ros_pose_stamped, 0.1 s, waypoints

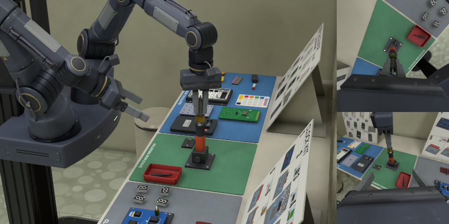R 365 -182 1007, 71 39 -59, 49 -87 0, 110. L 514 -88 977, -2 0 -100, -89 -45 1, 14. Base. Camera 881 -1523 1675, -28 86 -43, 95 30 -2
right_pose: {position: {x: 0.3653, y: -0.1824, z: 1.0072}, orientation: {x: -0.863, y: -0.223, z: -0.439, w: 0.114}}
right_gripper: {position: 0.1098}
left_pose: {position: {x: 0.5135, y: -0.0880, z: 0.9774}, orientation: {x: 0.850, y: -0.526, z: -0.007, w: 0.003}}
left_gripper: {position: 0.0137}
base: {forward: 0.0000, left: 0.0000, turn_left: 0.000}

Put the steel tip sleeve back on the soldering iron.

right_pose: {position: {x: 0.3652, y: -0.1823, z: 1.0073}, orientation: {x: -0.863, y: -0.223, z: -0.439, w: 0.114}}
left_pose: {position: {x: 0.5139, y: -0.0885, z: 0.9747}, orientation: {x: 0.850, y: -0.526, z: 0.000, w: 0.002}}
left_gripper: {position: 0.0000}
base: {forward: 0.0004, left: -0.0005, turn_left: 0.000}
